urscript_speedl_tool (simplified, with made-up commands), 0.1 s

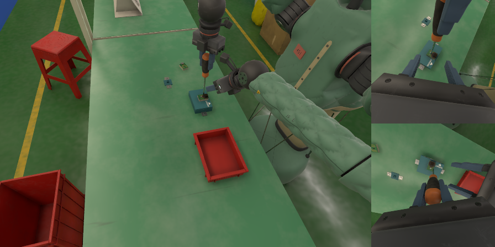R 92 496 673, 3 100 -2, 75 -4 -67, 29. L 132 554 618, -39 72 57, 83 0 56, 62. Camera 718, 2 79 61, 100 -2 0

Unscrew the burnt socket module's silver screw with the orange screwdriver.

right: speedl(in_tool([-0.002, -0.012, 0.001, 0.04, 0.02, 1.27]), a=5)
right: rq_move(255)
left: speedl(in_tool([-0.041, -0.043, 0.090, -0.48, -0.07, 0.49]), a=5)
left: rq_move(112)
